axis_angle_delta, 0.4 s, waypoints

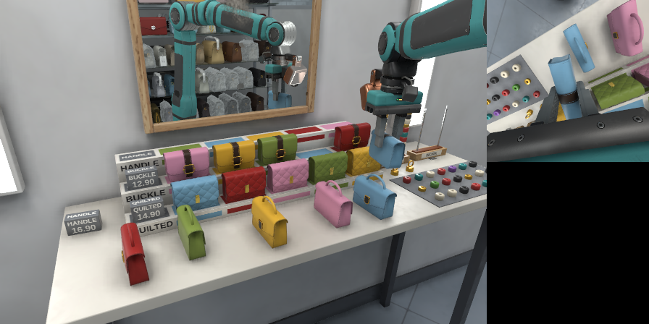R 622 -273 160, 0 0 -100, 27 96 0, 30. Base. Camera 77 345 436, 84 -37 -40, -41 -91 -1

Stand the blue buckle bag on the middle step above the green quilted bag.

position: 5.5 2.7 6.0; rotation: -0.01 -0.01 -1.00 30.2; gripper: 0.0
base: 0.0 0.0 0.0
